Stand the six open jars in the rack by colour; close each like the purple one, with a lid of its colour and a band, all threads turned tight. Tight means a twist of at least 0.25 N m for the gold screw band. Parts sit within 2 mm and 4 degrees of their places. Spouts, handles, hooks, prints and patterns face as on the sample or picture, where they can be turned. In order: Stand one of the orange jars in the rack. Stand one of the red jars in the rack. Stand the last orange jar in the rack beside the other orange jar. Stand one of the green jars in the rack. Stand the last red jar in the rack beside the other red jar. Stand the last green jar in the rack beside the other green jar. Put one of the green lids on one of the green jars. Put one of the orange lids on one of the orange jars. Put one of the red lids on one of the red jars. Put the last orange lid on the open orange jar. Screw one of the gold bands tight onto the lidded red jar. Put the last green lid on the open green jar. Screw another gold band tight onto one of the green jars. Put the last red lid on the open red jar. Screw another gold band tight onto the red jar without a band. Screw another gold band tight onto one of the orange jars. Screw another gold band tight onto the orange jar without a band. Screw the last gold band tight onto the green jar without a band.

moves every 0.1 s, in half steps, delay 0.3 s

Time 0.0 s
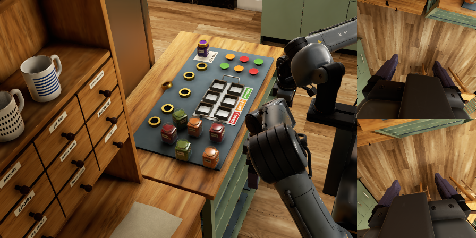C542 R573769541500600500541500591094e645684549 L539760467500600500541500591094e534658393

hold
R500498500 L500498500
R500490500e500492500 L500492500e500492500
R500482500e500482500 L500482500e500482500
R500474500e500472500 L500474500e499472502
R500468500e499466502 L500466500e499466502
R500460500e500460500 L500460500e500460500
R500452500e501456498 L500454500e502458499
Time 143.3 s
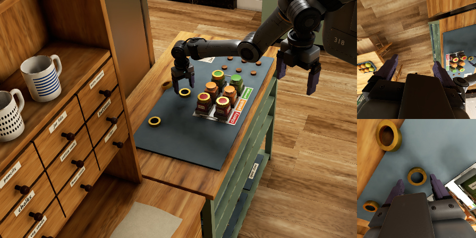C542 R481825654500600500588500547070e552738609 L567698495500600500435500576094e631596459

Re499498502
R500500500
hold
R500500500500500500473
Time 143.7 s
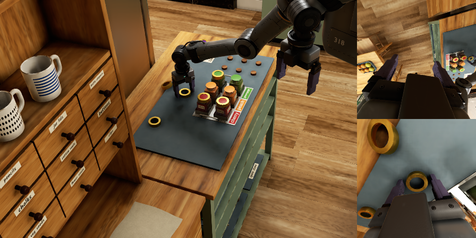C542 R481829655500600500588500547070e550737610 L567698495500600500435500576094e631596459

hold
hold
hold
hold
hold
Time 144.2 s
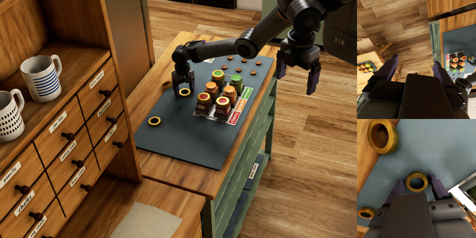C542 R481829655500600500588500547058e550737610 L567698495500600500435500576094e631596459

R500498500500496500500
R500488500500478500500
R500476500500456500500
R500460500500434500500
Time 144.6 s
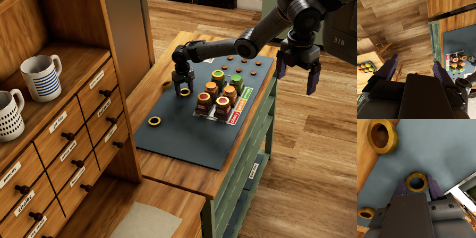C542 R481829655500600500588500548055e550737610 L567698495500600500435500576094e631596459

R500448500500414500500
R504446499500406500500
R509450497498404499500
R521460492498402499500
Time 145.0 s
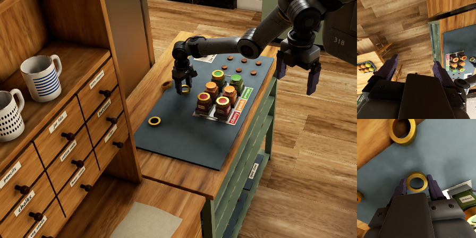C542 R481821654500600501555500584055e554738612 L567698495500600500435500576094e631596459

R533468487500402500500
R545476482501404498500
R548480479499404498500e521512492
R548480479498402499500e516522467
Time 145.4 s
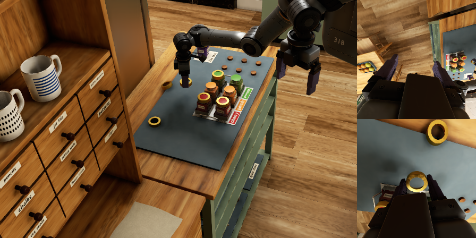C542 R485811653499600501483499598055e558738615 L567698495500600500435500576094e631596459

R549482477498404499500e504528443
R548484479501408498500e490530420
R543484482501414498500e484526408
R544484480501414498500e482518407
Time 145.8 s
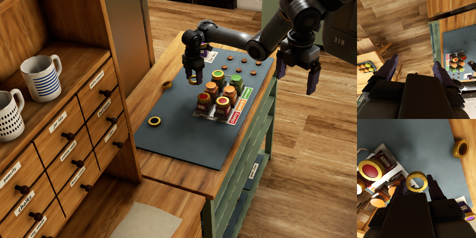C542 R496806648499600500420499560055e561743608 L567698495500600500435500576094e631596459

R548482479501410498500e484512414
R546488480501408498500e497510432
R537500482499408498500e516510455
R524510488498422499500e528512481
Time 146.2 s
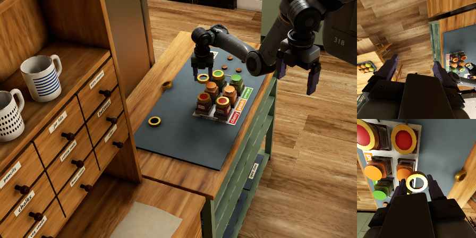C542 R506802645499600501400499496055e558747588 L567698495500600500435500576094e631596459

R509518497500442500500e534512504
R500516500502466501500e528508512
R498508499500488500500e510502507
hold
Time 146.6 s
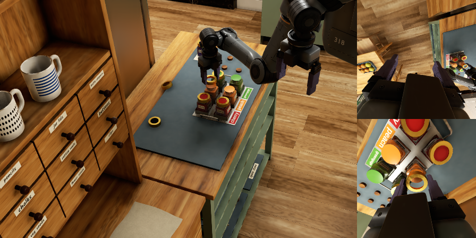C542 R512804642500600500419500441055e563750583 L567698495500600500435500576094e631596459

hold
R502502501500494500500
R502506501500470500500e510502503
R501512498498442499500e517504507
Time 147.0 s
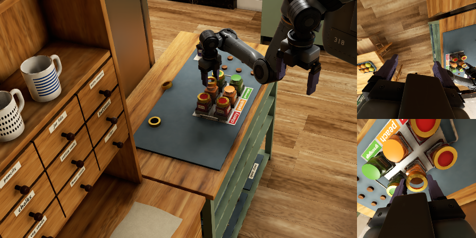C542 R512805642500600500422500437055e565750584 L567698495500600500435500576094e631596459

R502514499498418499500e519504508
R502512501500406500500e518504510
R500510500502402501500e511502514
R500510500500404500500e506500516
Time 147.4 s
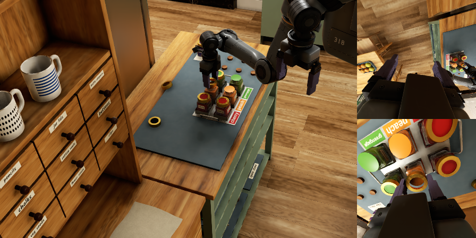C542 R512807642501600499454500411055e567751586 L567698495500600500435500576094e631596459

R499510502500430500500e505498518
R499510502499468502500e505498518
R500506500500514500500
R499504498500554500500
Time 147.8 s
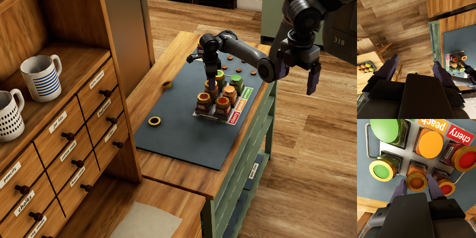C542 R512810642501600500519500402055e570751589 L567698495500600500435500576094e631596459

R501504498500586500500
R501504498500608500500
R501504498499614502500
R501504498499616502500
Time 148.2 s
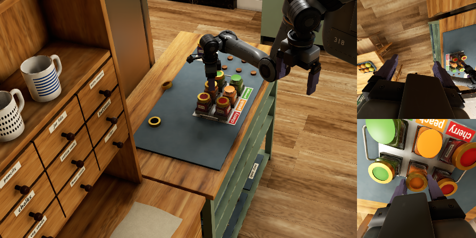C542 R512810642501600500485500401055e571751588 L567698495500600500435500576094e631596459

R501504498498616499500
R501504498498618499500
R499504498499618502500
R498504499499616502500
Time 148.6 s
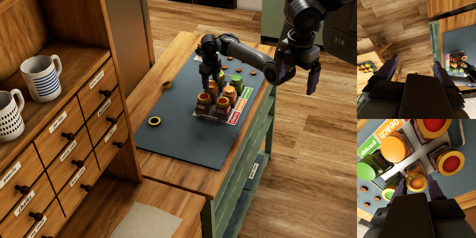C542 R512810642500600500415500448055e575752584 L567698495500600500435500576094e631596459

R498504499499616502500
R500504500499618502500
R500504500499618502500
R500504500500616500500
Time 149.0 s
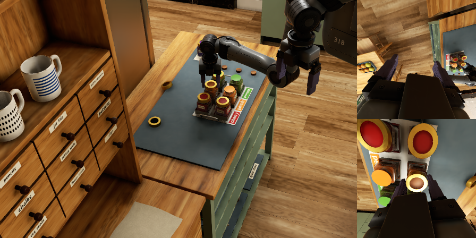C542 R512810642500600500406500533055e578753583 L567698495500600500435500576094e631596459

R500504500500616500500
R500504500499618502500
R500504500500618500500
R500504500500616500500
